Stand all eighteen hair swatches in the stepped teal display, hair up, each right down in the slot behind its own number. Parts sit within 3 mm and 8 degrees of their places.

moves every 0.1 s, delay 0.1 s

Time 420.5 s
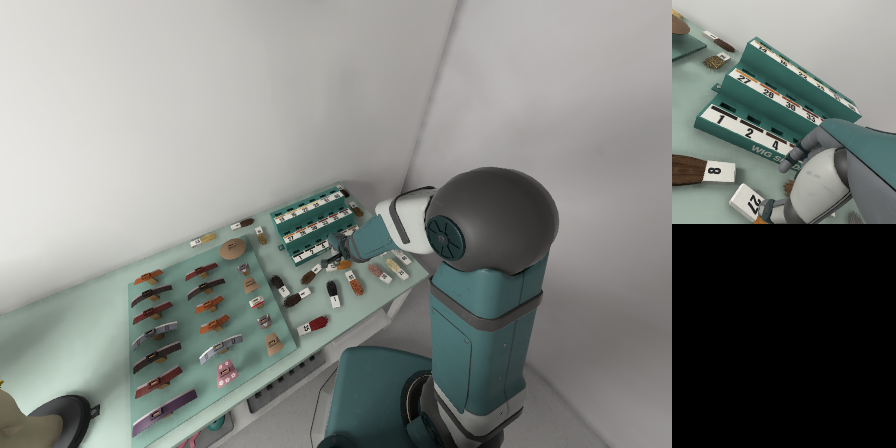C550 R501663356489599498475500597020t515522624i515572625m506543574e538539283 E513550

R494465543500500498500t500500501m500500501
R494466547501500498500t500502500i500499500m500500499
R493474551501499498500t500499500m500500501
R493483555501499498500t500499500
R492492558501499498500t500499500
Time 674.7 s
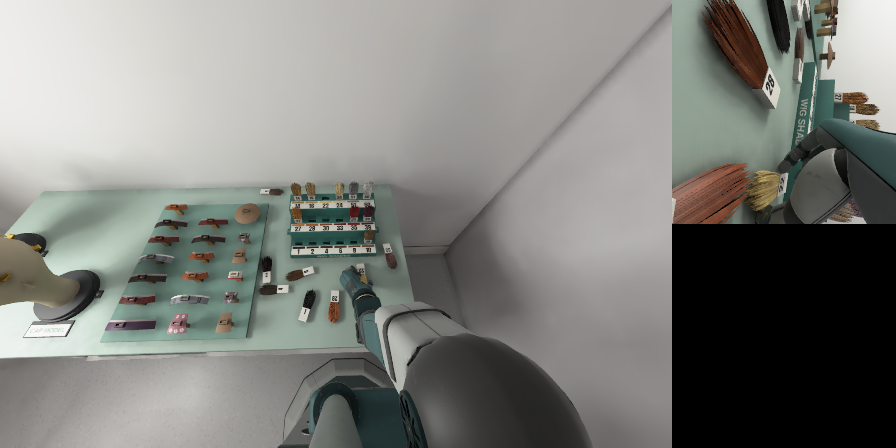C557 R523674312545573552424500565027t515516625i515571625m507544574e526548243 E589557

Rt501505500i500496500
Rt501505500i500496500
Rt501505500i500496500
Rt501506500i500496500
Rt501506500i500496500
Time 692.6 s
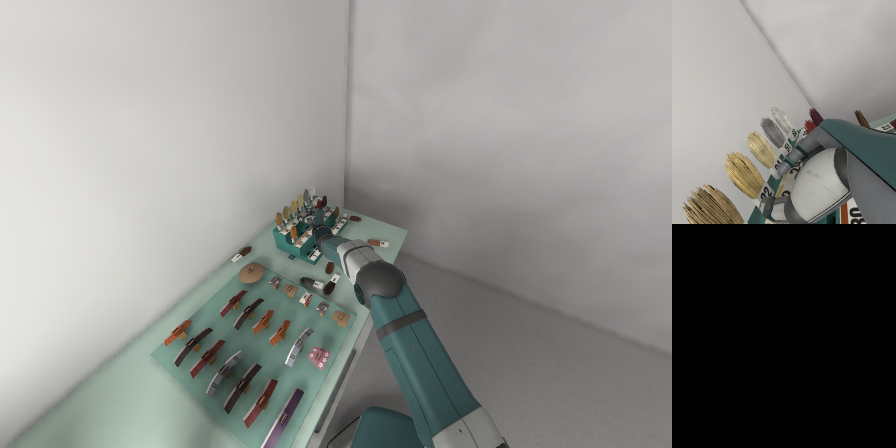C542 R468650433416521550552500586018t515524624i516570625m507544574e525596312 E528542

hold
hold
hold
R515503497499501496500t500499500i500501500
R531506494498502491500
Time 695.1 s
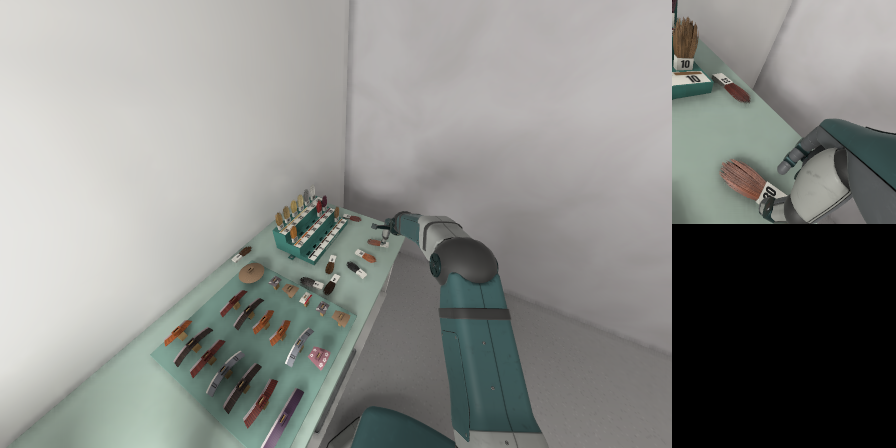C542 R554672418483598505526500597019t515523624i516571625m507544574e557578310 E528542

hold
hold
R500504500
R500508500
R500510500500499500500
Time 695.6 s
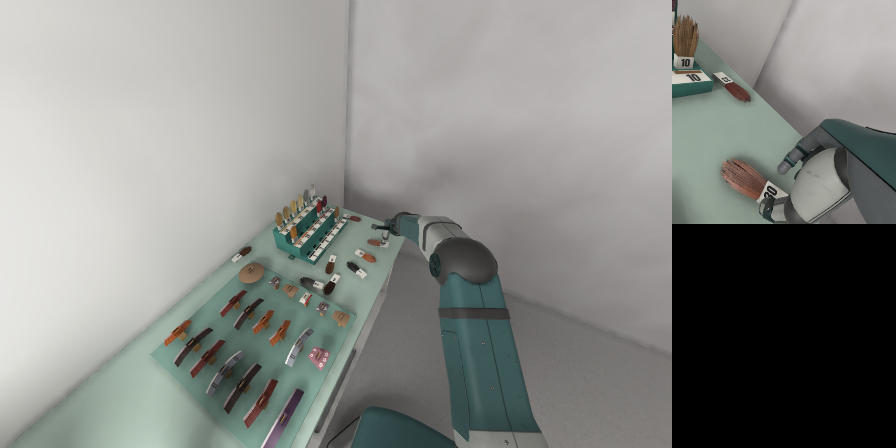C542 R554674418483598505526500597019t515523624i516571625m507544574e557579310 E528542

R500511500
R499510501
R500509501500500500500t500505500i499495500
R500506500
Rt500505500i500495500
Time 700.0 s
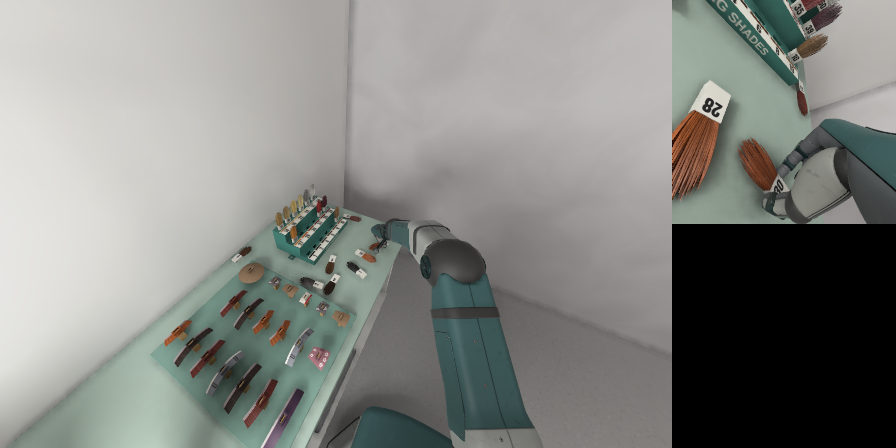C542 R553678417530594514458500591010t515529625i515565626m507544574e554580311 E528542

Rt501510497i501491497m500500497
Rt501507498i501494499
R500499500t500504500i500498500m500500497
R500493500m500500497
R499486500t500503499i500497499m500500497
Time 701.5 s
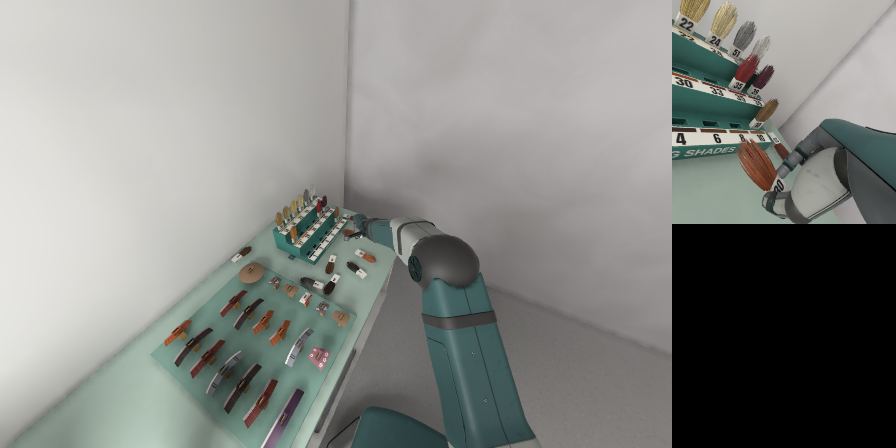C542 R521663419484595528500472596009t515530624i515564625m507545565e543572305 E528542

R467494500504511526500
R468495499504511526500t501509498i501491498
R468495499503509527500t501510497i501490497
R467494500503508527500t500509498i500491498m500500499
R465494501502507527500i501490497
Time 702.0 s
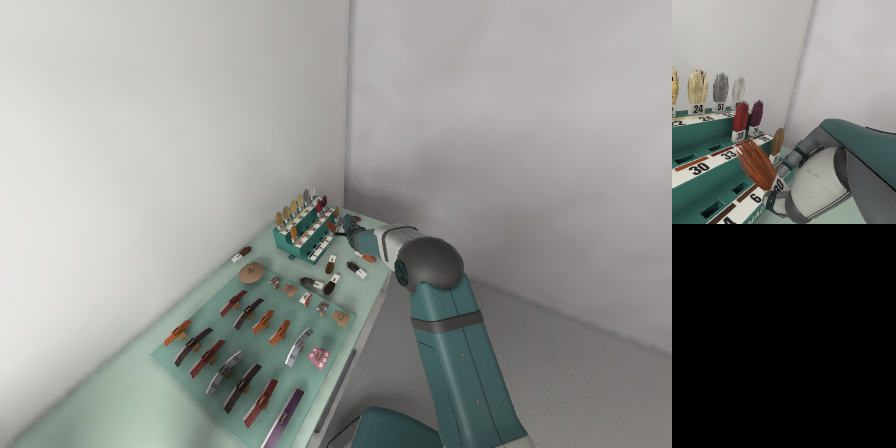C542 R502659419449575541533474591009t515530624i516564625m507545563e537574305 E528542

R464495502501506528500t501510497
R462496507501505527500
R463497514501504525500
R466499519500503522500
R472500520500502517500
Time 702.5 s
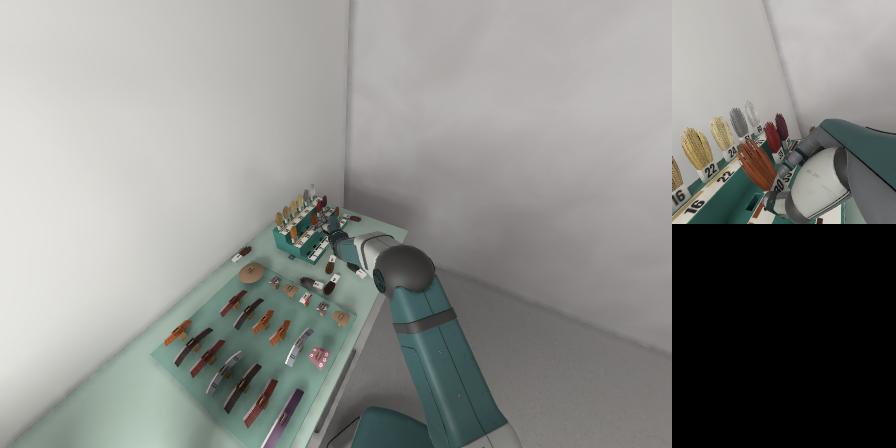C542 R481656424424543548550493586009t515530624i516564625m507545563e529585309 E528542

R485500513500501509500
R496500505
Rt501509498i501491498
Rt501505499i500495499
Rt501504499i500496499m500499502
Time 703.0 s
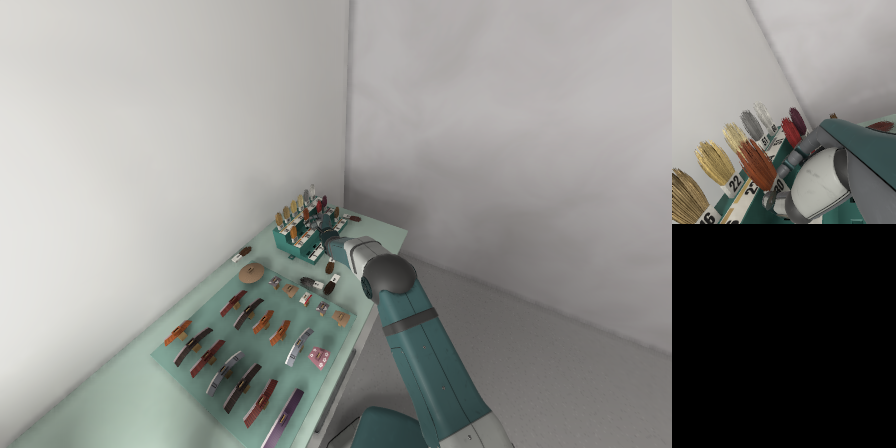C542 R475656429420534549552499585010t515530624i515564625m507545563e527590311 E528542

Rm499499503
R501499500i501495499
Rm500500502
R501499500500500501500
hold
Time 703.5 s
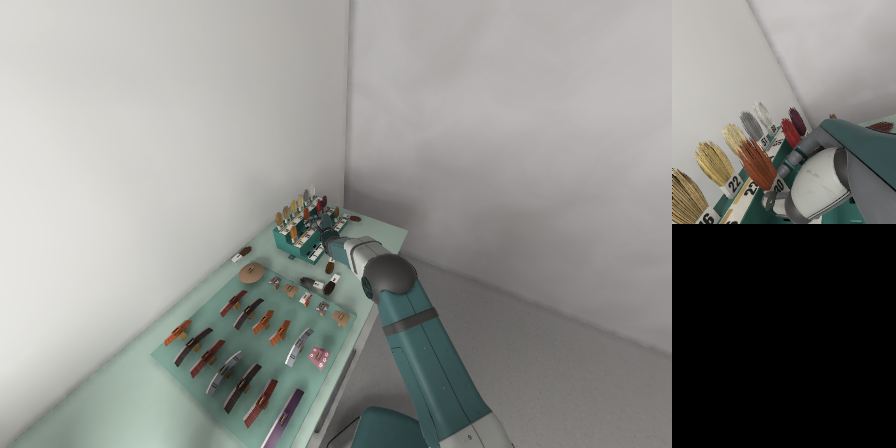C542 R475655429420534549552499585010t515530624i515565625m506544566e528590310 E528542

hold
R500502500
R500505499
R500507499
R500508499
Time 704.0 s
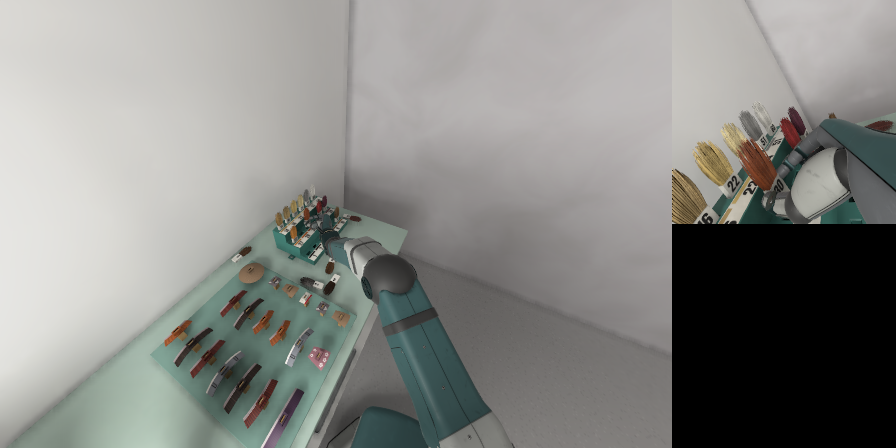C542 R475657429420533549552500585010t515530624i515565625m507544566e527591311 E528542

R500508500
R500507500
hold
R500500500
hold
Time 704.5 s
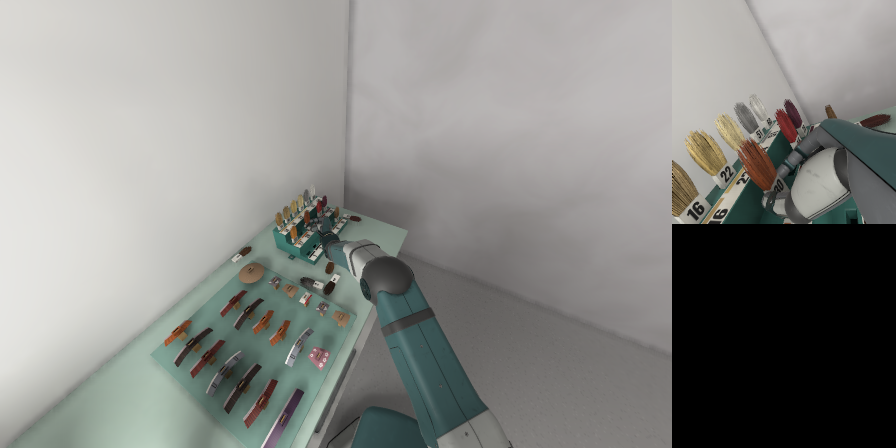C542 R475660429420533549552500585010t515530624i515565625m507544566e527592311 E528542

hold
R500502500
R500505500
R500506500
R500505500t500503499i500496499m500500501
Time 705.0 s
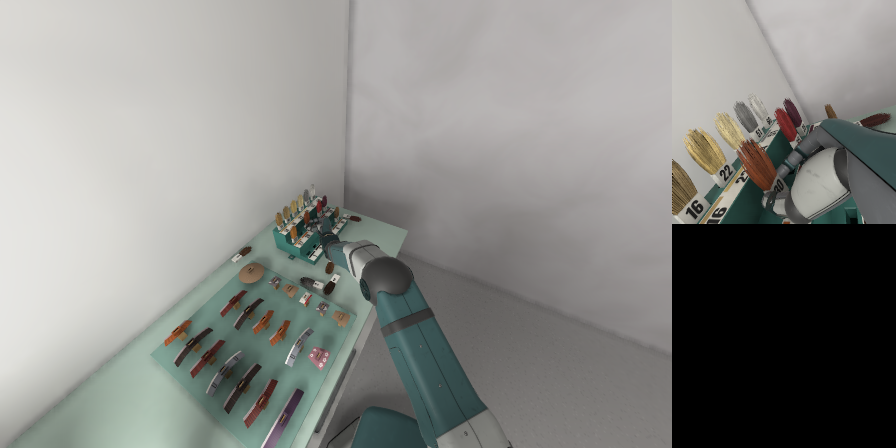C542 R475661429420533549552500585010t515530624i515565625m507544566e527594312 E528542

R500503500t500501500i500499500m500500501
Rt500499500i500501500m500500499
Rt500497500i500503500m500500499
Rt500495500i500505500
Rt500496500i500504500
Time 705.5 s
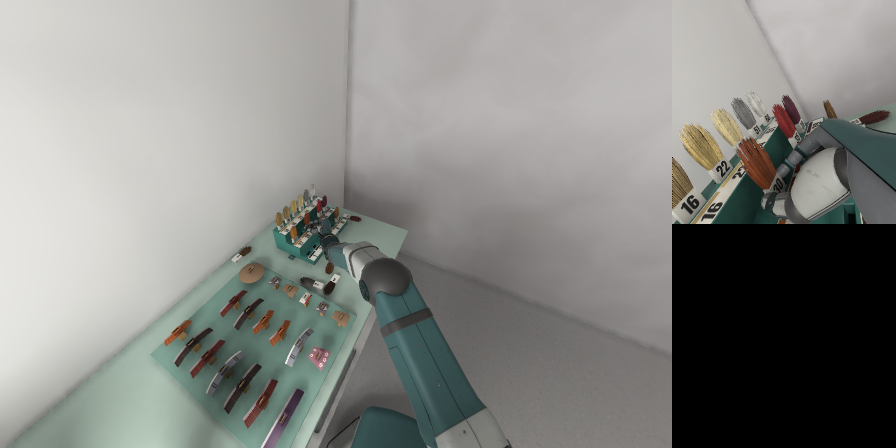C542 R475663429420533549552500585013t515527624i515567625m507544566e527594312 E528542

Ri500502500m500500504
Rm500500506
R502499499m499500506
R507498496m499500504
R512496493500501500500
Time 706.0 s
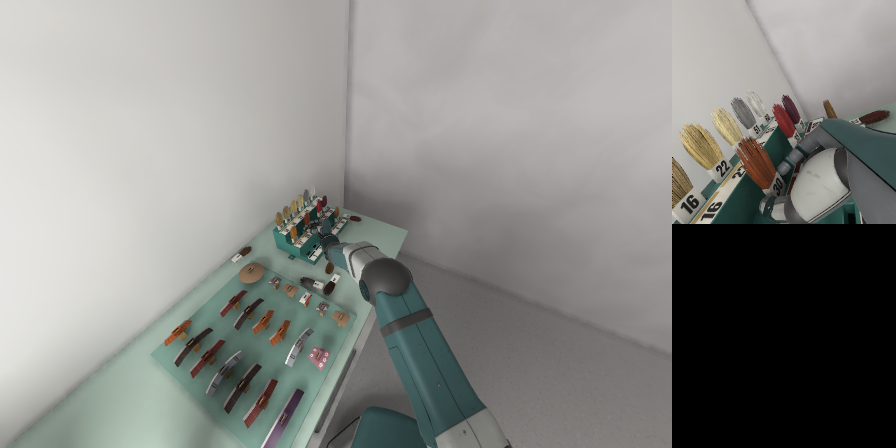C542 R476662428420533550552500585018t515524624i515570626m506544572e527593312 E528542

R514495491500501500500m500500502
R514495491500501500500
R509498495500501500500
hold
hold
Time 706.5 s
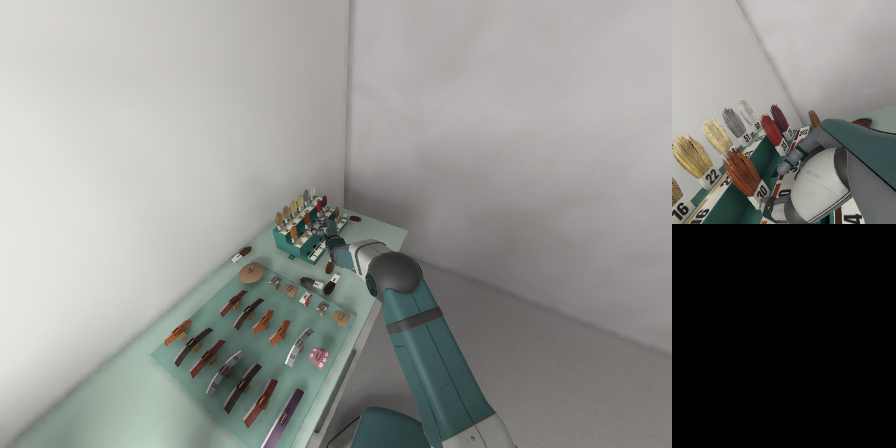C542 R482660425421533551554499584018t515524624i515570626m506544574e529588311 E528542

R500500499
hold
R502500499500500498500t500497500i500502500
R511502495501499492500
R521503490502499485500
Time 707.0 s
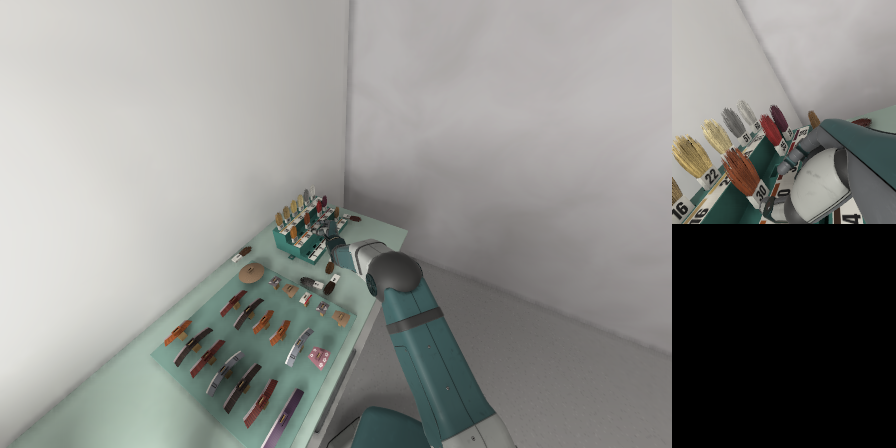C542 R483661424421535551554498584020t515523624i515571626m506544574e530586310 E528542

R526502488502497480500
R526503488502496476500
R525503489502494473500
R524503490501493472500
R523503490501492472500
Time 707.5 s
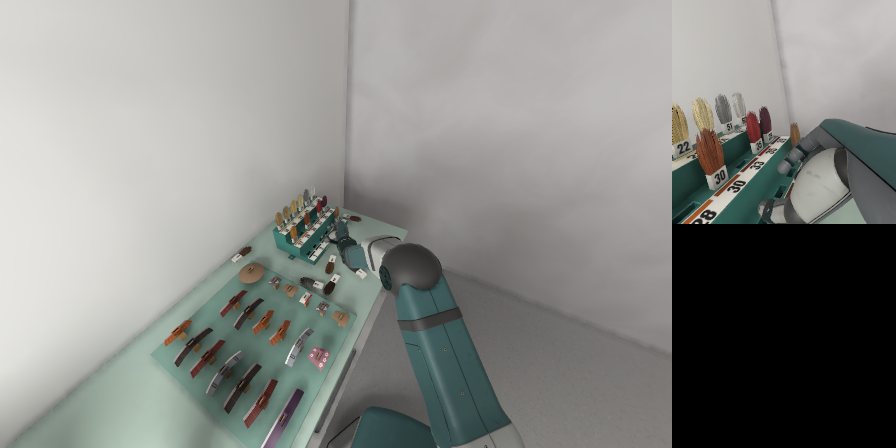C542 R497663418439563548541474587022t515521624i515572626m506544574e536577307 E528542

R522503489501491472500
R522504489500491472500
R523504490500490473500
R524504489500490474500
R525505488499490475500
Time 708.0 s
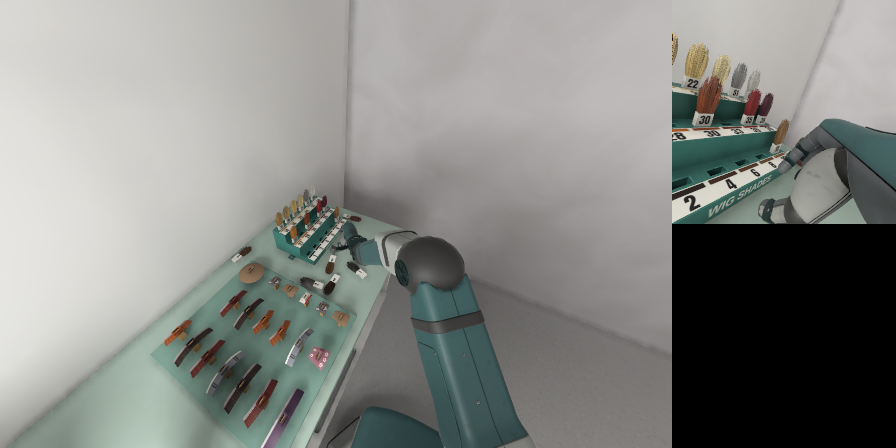C542 R510667412471587541507460591022t515521624i515572626m506544574e540570304 E528542

R526505488499492478500
R524506489499493483500
R515503494499496490500
R506501498
hold
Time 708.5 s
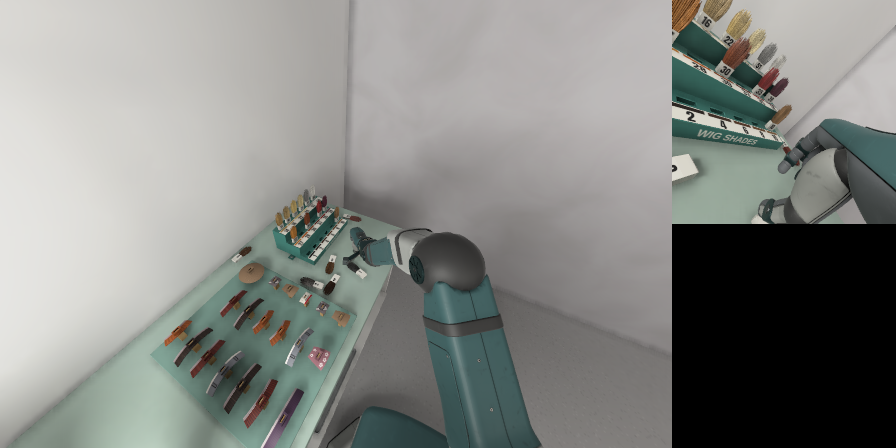C542 R522669407494593537484462591022t515521624i515572626m506544574e543567302 E528542

hold
R500505500
R500510500
R500514500
R501514501
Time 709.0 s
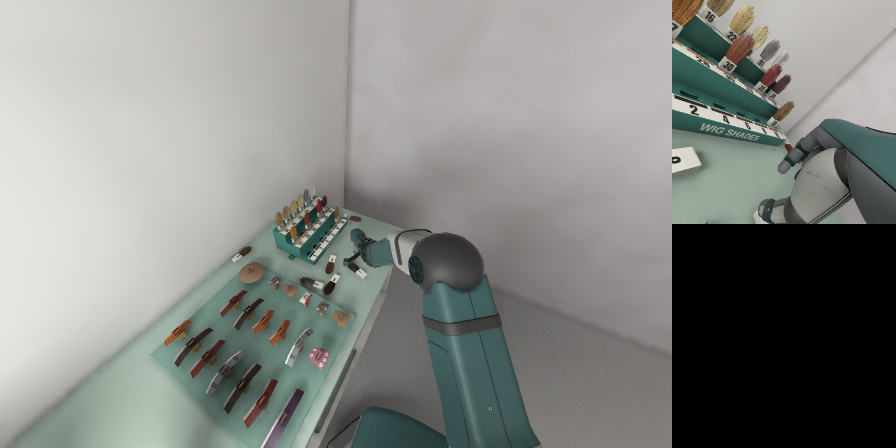C542 R522672407494593537484463591022t515521624i515572626m506544574e543569303 E528542

R505511507500501500500
R509506514500502500500
R513502519500503500500
R516500520500503500500
R519500518500503500500
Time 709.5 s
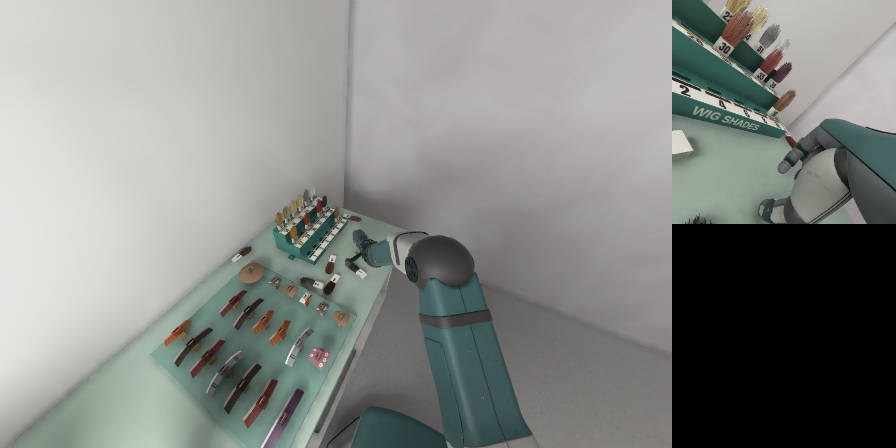C542 R526676413495593537487463592022t515521624i515572626m506544574e545575308 E528542

R521500515501504500500
R523500512501504500500
R525500509500504500500
R525500506500504500500
R526500503500504500500
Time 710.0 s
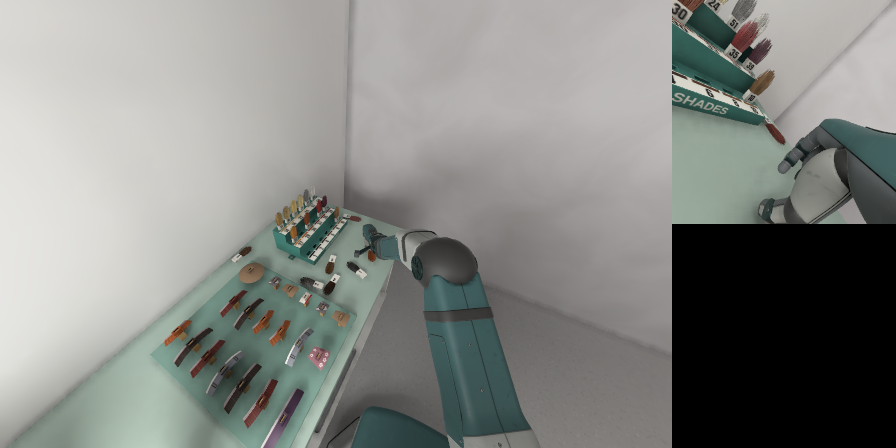C542 R538676420497593537494463593021t515521624i515572626m506544574e550578310 E528542

R526500500500504500500
R527500496500504500500t500499500
R525500492500504500500
R524500489500504500500
R522500486500503500500
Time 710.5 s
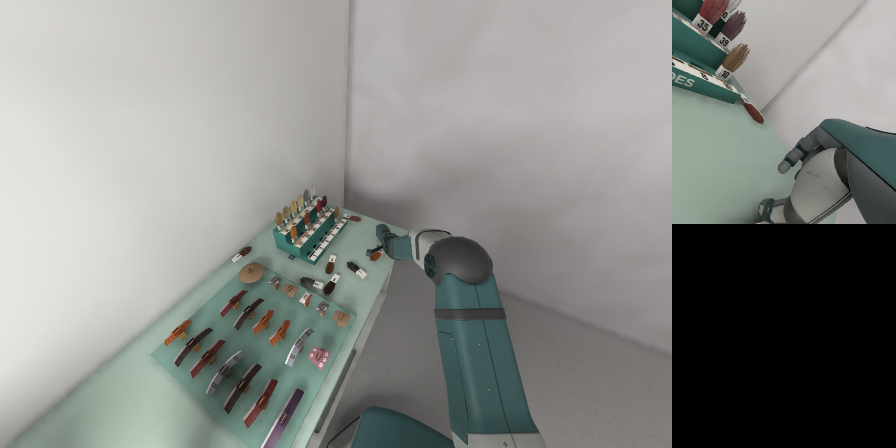C542 R552676418500593537501463593022t515521624i515572626m506544574e555576309 E528542

R520499485500503499500
R514493488
R508488493500501500500
R503485498
R500486500
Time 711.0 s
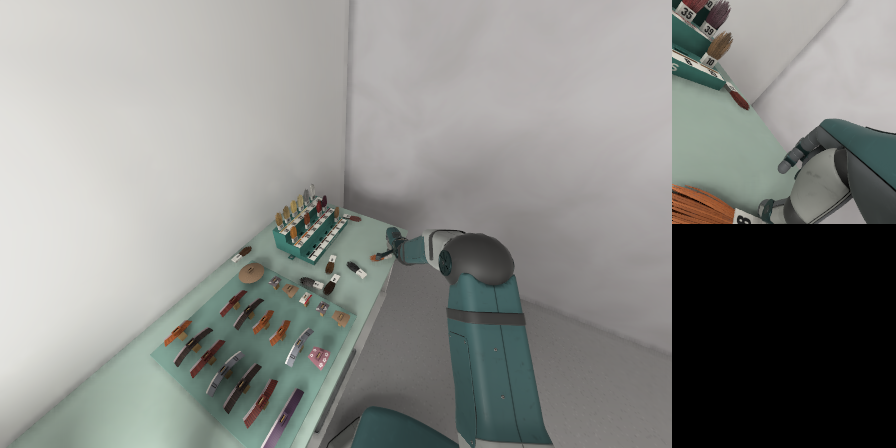C542 R559673412502593538504462593022t515521624i515572626m506544574e558570305 E528542

R499490501
hold
hold
hold
hold
R497501495496497497500t500501500i500499500
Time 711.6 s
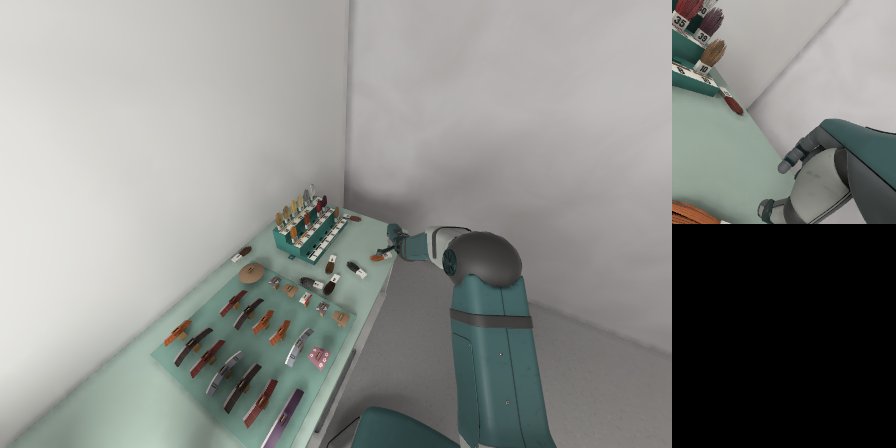C542 R559669413502593537504463593022t515521624i515572626m506544574e558569304 E528542

R494502490491495494500t500505499i500495499m500500499
R493501488488493492500t500500501i500499500m500500501
R493502488486491491500t500503500i500496500m500500499
R493503489486490491500t500499500i500501500m500500501
R493502489486490492500
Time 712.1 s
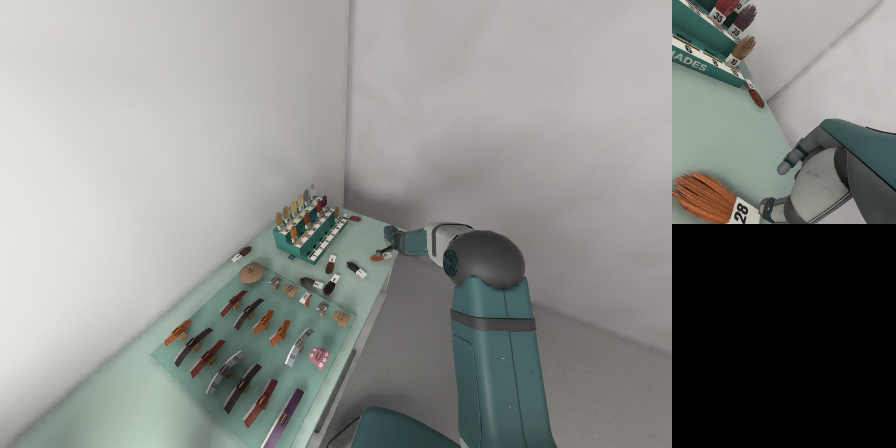C542 R556671406511597520489481598018t515523624i516569625m506544574e556566302 E528542

R493502488488491493500t500499500
R493502489490492495500
R496502493494496497500
hold
hold
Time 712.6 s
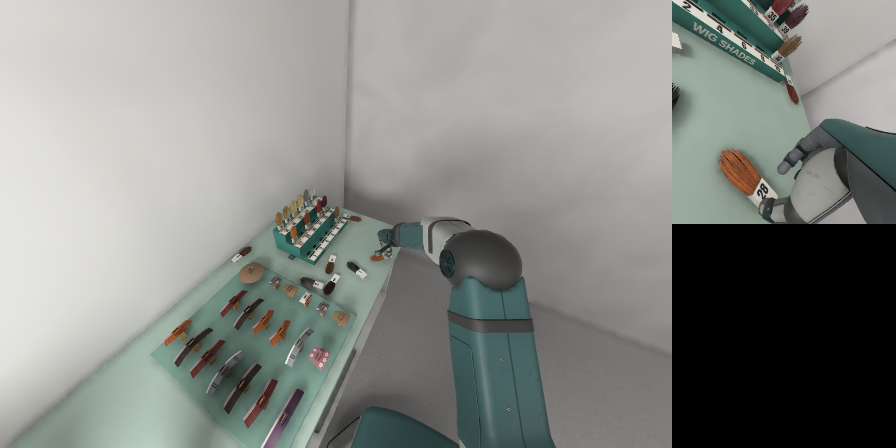C542 R554672401519598505475500597019t515523624i516570625m506544575e555566302 E528542

R499499500500500500500
R499500500
R500504500
R500508500500499500500
R500510500500499499500
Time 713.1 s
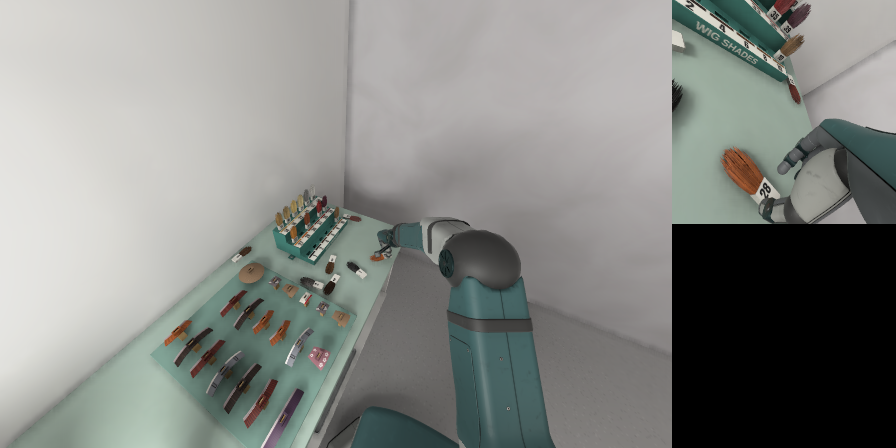C542 R553674401519598505475500597019t515523624i516570625m506544575e555567302 E528542

R500511500
R500511500
R500509500t500505500i500496500
R500505500
Rt500505500
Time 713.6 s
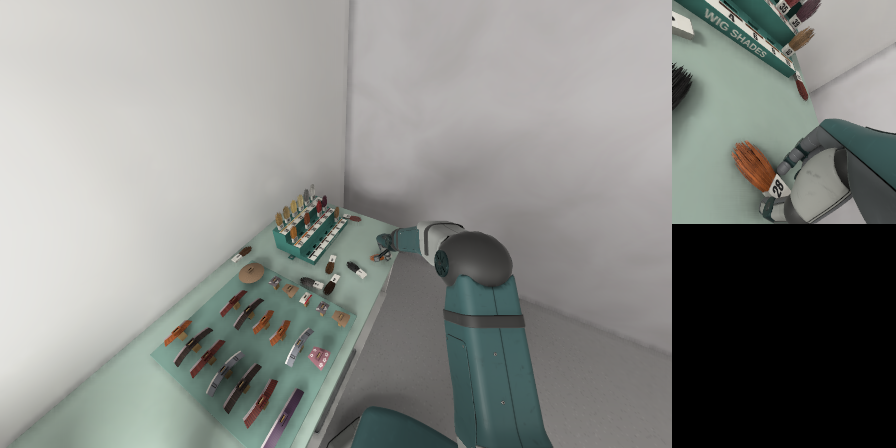C542 R553679401519598505474500597015t515526624i516568625m506544575e555569304 E528542

Rt500504500i500496500
Rt500504500
Rt500504500i500496500
Rt500501499i500498499
Rt500505498i500494498m500500498
Rt501509497i501491497m500500497
Ri501491498m500500497
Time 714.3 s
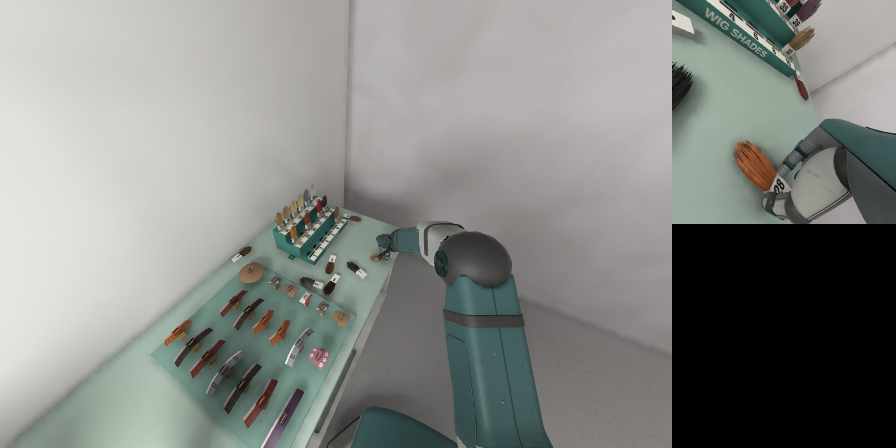C542 R553679401519598505474500597010t515529624i515565625m506544574e555569304 E528542

R500499500m500500497
R500493500m500500497
R499486500t500507498i501493498m500500497
R494481500501500501500t500504499i500496499m500500497
R486480501502502503500t500502500i500497499m500500497
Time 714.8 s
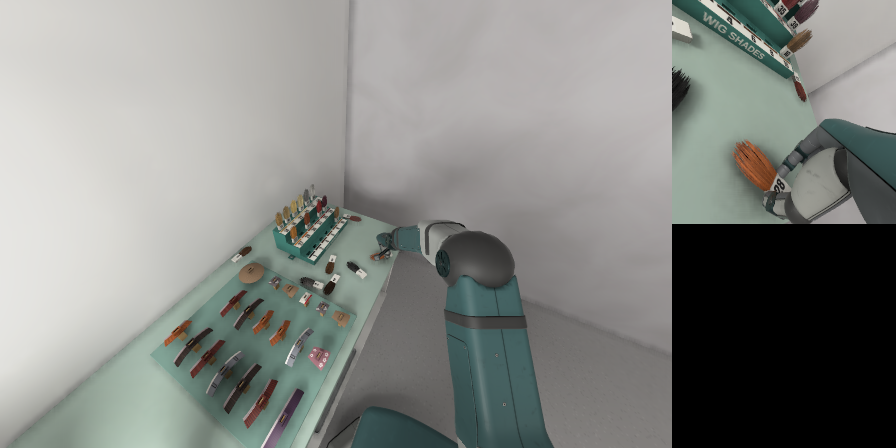C542 R553675401519598505474500597009t515530624i515564625m506544569e554567302 E528542

R469482503505506509500t500503500
R454486504508510515500
R449488504510512520500t501505499i501496499
R453489504510513522500t501506499i501495499
R457491503509513523500t501507498i501494499m500501499
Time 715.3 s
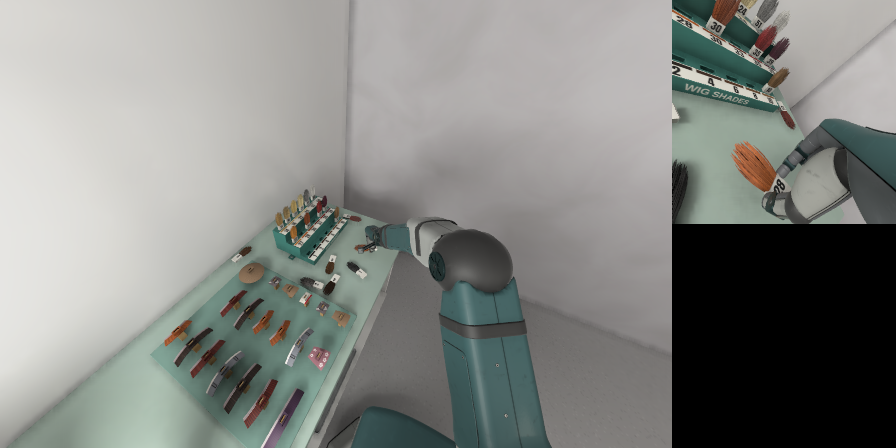C542 R532666403496598517492483598010t515529624i515565625m506544566e547563299 E528542

R460493503509512524500t500508498i501493498m500501498
R462493502508511525500t500508498i501492498m500501498
R463494502507510525500t500509498i501490498m500500498
R464494503506509526500t501507498i501492498
R464495503506508527500t501508498i501491498m500500499
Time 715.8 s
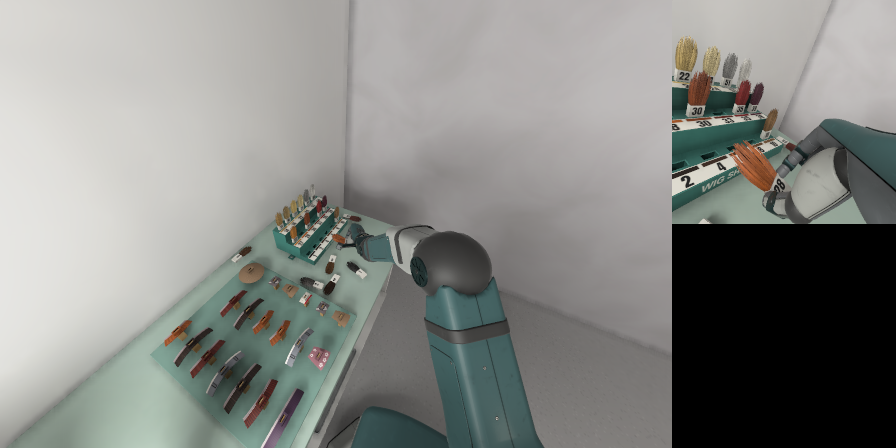C542 R510662406459584536524472593010t515530624i515564625m506545564e540565300 E528542

R464495502505507527500t501509497
R464495503504506527500
R462495504504504528500
R460495506504503528500
R459496510502502527500
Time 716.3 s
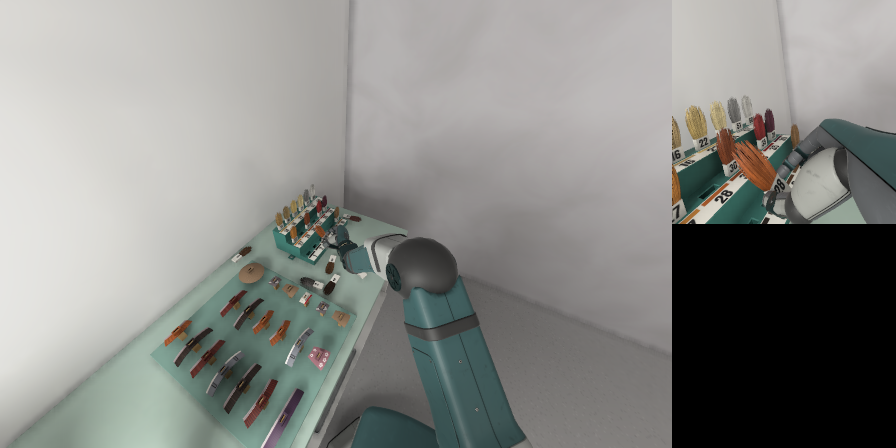C542 R489658409429551548546483587009t515530624i515564625m506545563e532573303 E528542

R459497516502501525500
R464499520501500521500
R471501521501500516500
R484500514500500509500
R496500505500500503500
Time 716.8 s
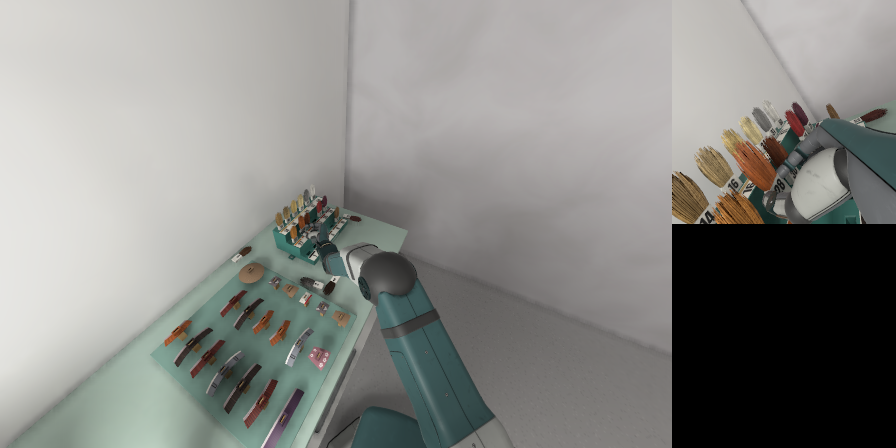C542 R469656418415520549550500587009t515530624i515564625m506545563e524588308 E528542

Rt500507499i501492498
Rt500503500i501495499
Rt500503500i501496499m500500501
Rm500499502
R500501500m500499503
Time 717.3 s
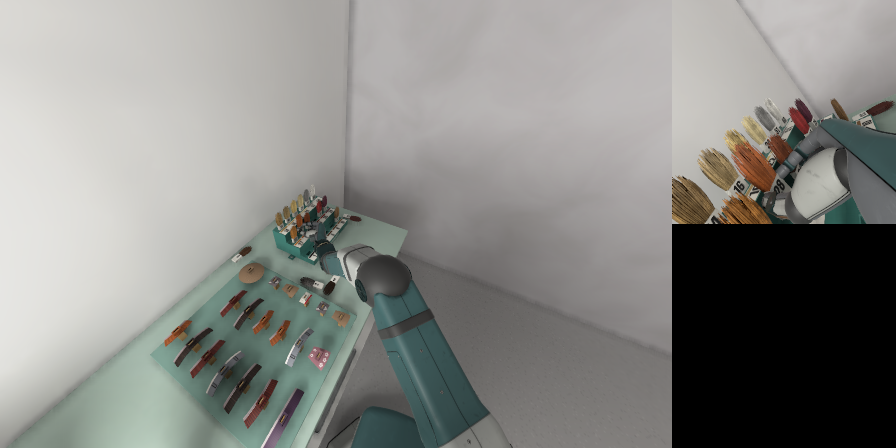C542 R469656418415519549550500587011t515529624i516564625m506545564e524588309 E528542

R500504501i500497499
R500506501
R501507500
R501507500t501505499i501495499m500500501
R501507500
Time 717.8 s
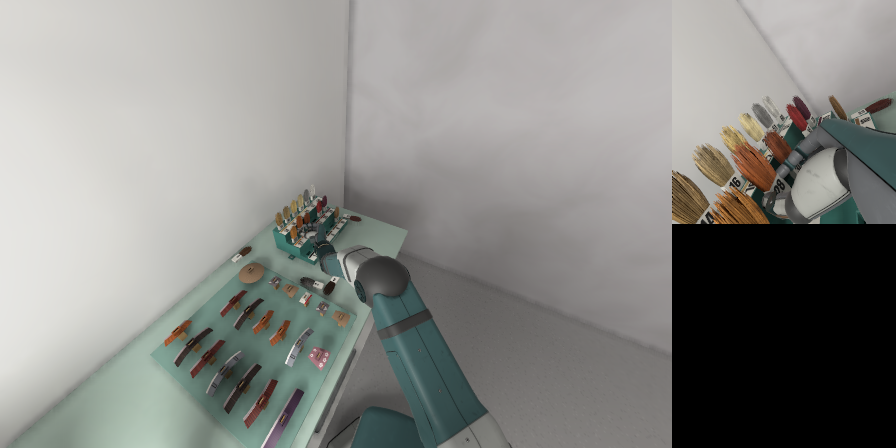C542 R469658419415519549550500587010t515529624i515565625m507544566e524590309 E528542

R500505500
hold
hold
hold
R501502500
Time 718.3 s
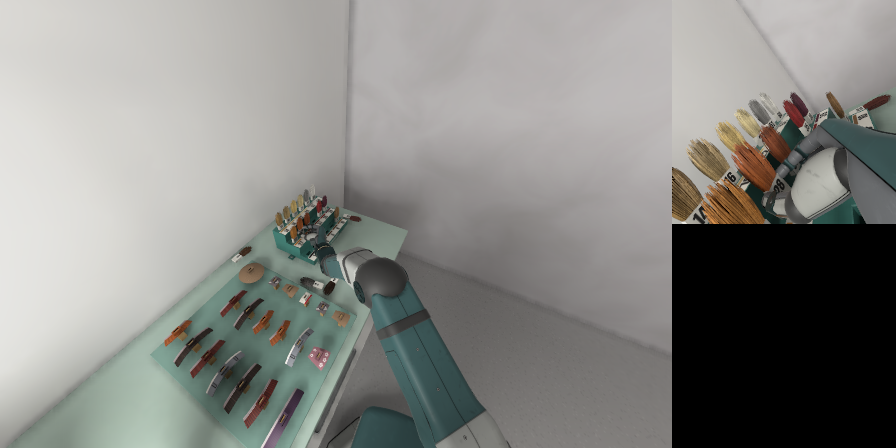C542 R469660419415519549550500587010t515529624i516565625m507544567e524591310 E528542

R501505500
R500506500
R500505500t500504499i500496499
Rt500501500i500499500
Rt500499500i500501500
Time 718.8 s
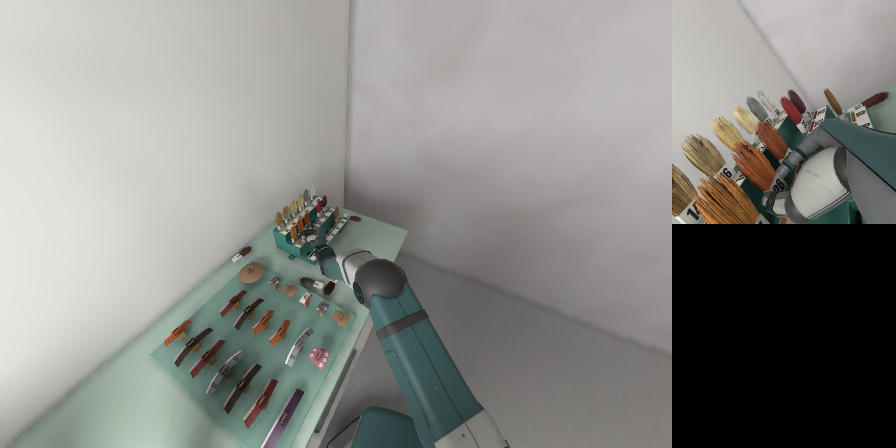C542 R469662419415519549550500587010t515529624i516565625m507544567e524593310 E528542

Rt499497500i500503500
R500501500t499495500i500504500
Rt500496500
hold
hold
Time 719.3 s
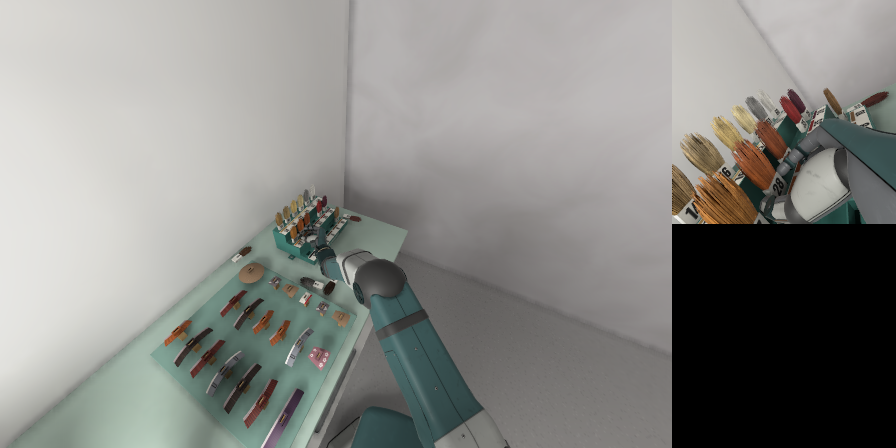C542 R469663419415519549550500587017t515524625i516569626m506544567e524593310 E528542

R501500499
R506498496500501500500
R512496493
R515495491500502500500
R514495492m500500503
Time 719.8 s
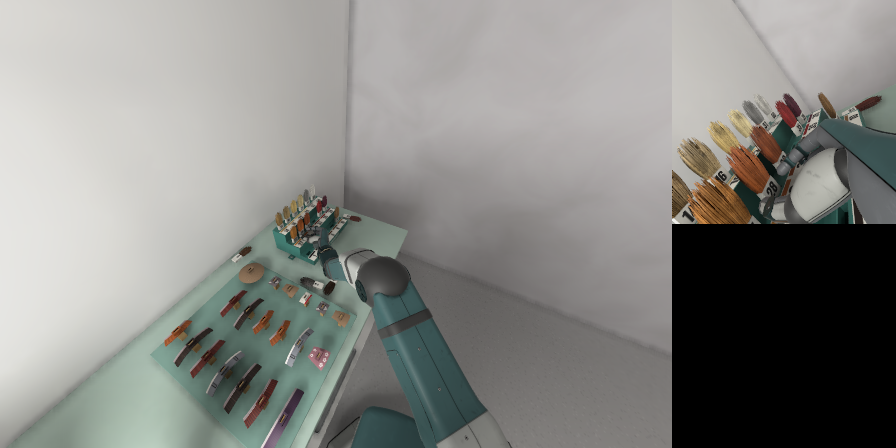C542 R474662416416519550551500586018t515524625i516569626m506544567e525589310 E528542

R508497495m500500505
Rm500500505
Rm500499503
R500499500m500500502
R502500499m500500502
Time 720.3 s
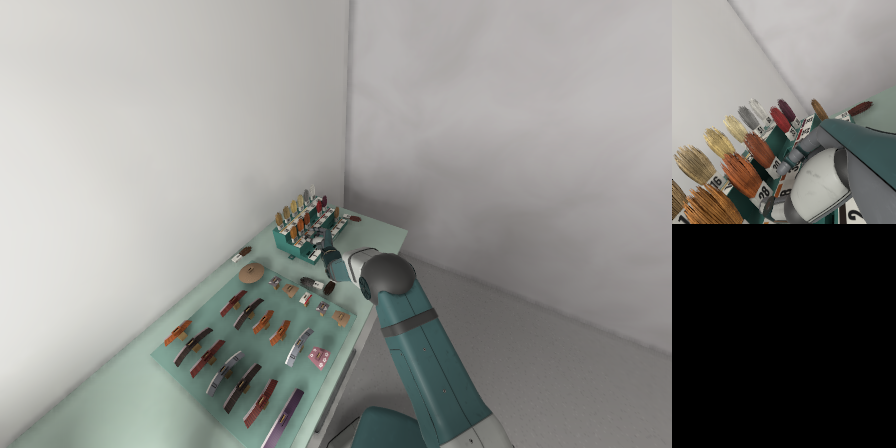C542 R476661415416519551552500585017t515524625i516570626m507543573e526587309 E528542

R512502492499501497500
R524504484497502493500t500496500i499504500
R533504477495502488500
R538506474493501484500
R542507472490501481500i500501500
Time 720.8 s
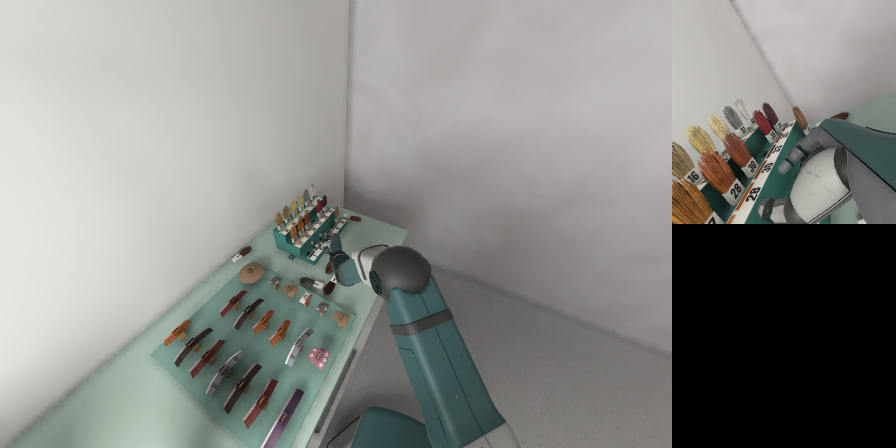C542 R490664406422536551554497584023t515520625i515573626m507543574e532577305 E528542

R544507471488500479500
R545507470487498478500
R545508470487497479500
R544508471487498482500
R541508474488498485500
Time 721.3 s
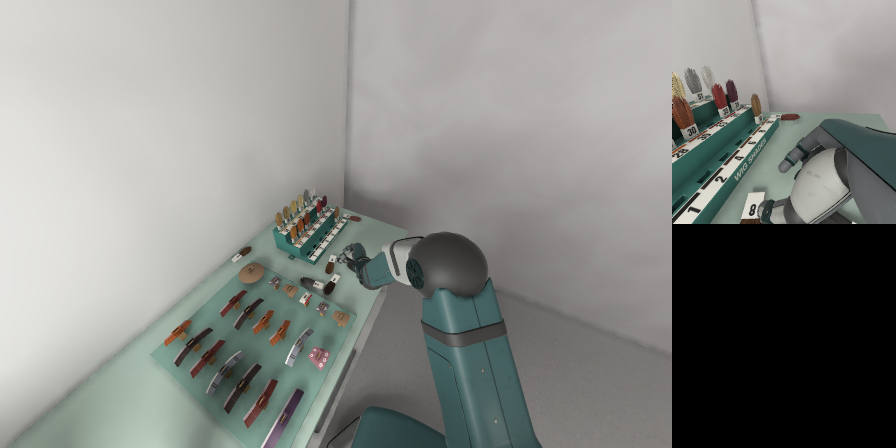C542 R514669389441572537551497586023t515520625i515574626m507543574e542561296 E528542

R536508478491499489500
R529507482493500492500
R517503489
R507501496
hold
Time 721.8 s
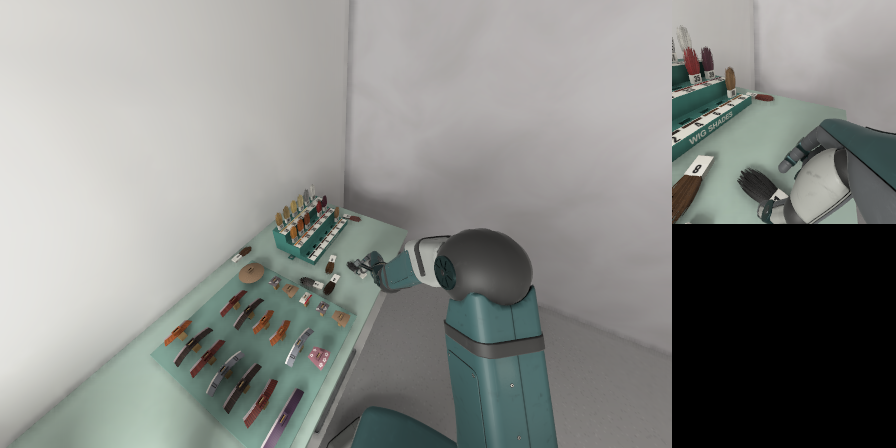C542 R527672381450582529550500587023t515520625i515574626m507543574e547557293 E528542

hold
R500503501
R500508501
R500511500
R500511500499499499500
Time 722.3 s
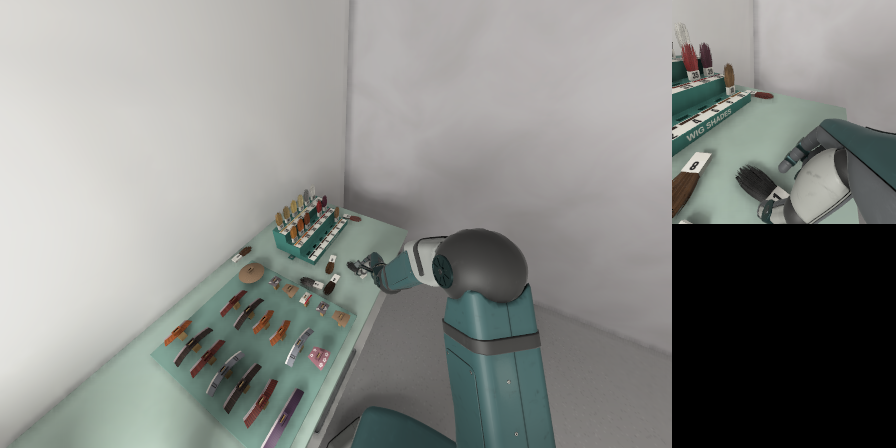C542 R527675381450582529550500587023t515520625i515574626m507543574e547559294 E528542

R500510500
R500510500500500500500t500506500i500494500
hold
R500501500i500494500
Rt499505500i500494500
